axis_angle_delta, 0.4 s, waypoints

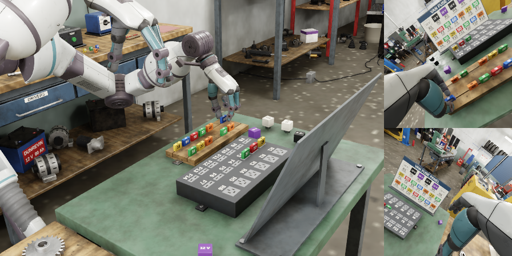R 652 70 365, 0 0 -100, 100 0 0, 119, tips 21 -14 152, 30 130 154, 6 130 155. L 524 588 46, 0 0 -100, -100 4 0, 7, tips 21 -38 153, 24 -78 155, 9 -54 92. Base. Camera 1252 -545 620, -55 72 -42, 81 59 -5

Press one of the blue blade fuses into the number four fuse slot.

right position: 0.0 0.0 0.0
left position: 0.0 -0.1 0.0; gripper: 0.0; thumb: 0.0 -0.5 0.0; index: 0.0 0.4 0.0; middle: 0.0 0.0 0.0
base: 0.0 0.0 0.0
